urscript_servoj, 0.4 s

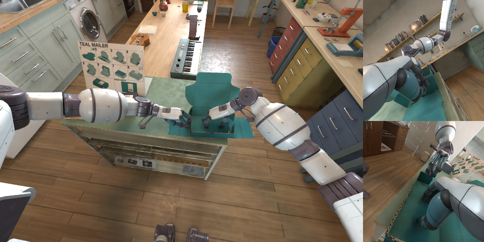R joints 47 37 -44 95 81 -73 -59, 604 -107 824, 0 4 -100, -5 100 4, 55, tips 21 20 153, 30 96 155, 6 95 155. L joints 78 50 -103 96 -5 34 59, 561 46 854, 2 -61 -79, -4 79 -61, 0, tips 19 -53 149, 33 -61 154, 5 -63 154. Torso joints 536. Base. Head 8 55. Camera 138 11 1503, 57 8 -82, 14 -99 0
servoj([0.8158, 0.6414, -0.7766, 1.6503, 1.4070, -1.2779, -1.0293]) # right
rq_move(137) # right
set_thumb([0.021, 0.020, 0.153]) # right
set_index([0.030, 0.096, 0.155]) # right
set_middle([0.006, 0.095, 0.155]) # right
servoj([1.3594, 0.8717, -1.8005, 1.6672, -0.0874, 0.5976, 1.0321]) # left
rq_move(255) # left
set_thumb([0.019, -0.053, 0.149]) # left
set_index([0.033, -0.061, 0.154]) # left
set_middle([0.005, -0.063, 0.154]) # left
set_torso([0.536])
set_base([0.000, 0.000, 0.0000])
set_head([0.1413, 0.9609])

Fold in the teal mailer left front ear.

servoj([0.7997, 0.6364, -0.7657, 1.6230, 1.4360, -1.2605, -1.0790]) # right
set_thumb([0.018, 0.020, 0.154]) # right
set_index([0.029, 0.096, 0.155]) # right
set_middle([0.006, 0.096, 0.155]) # right
servoj([1.3640, 0.7877, -1.8014, 1.6358, -0.0963, 0.5708, 1.0519]) # left
set_thumb([0.020, -0.063, 0.146]) # left
set_index([0.031, -0.055, 0.151]) # left
set_middle([0.005, -0.060, 0.152]) # left
set_torso([0.535])
set_base([0.000, 0.000, 0.0004])
set_head([0.1396, 0.9590])
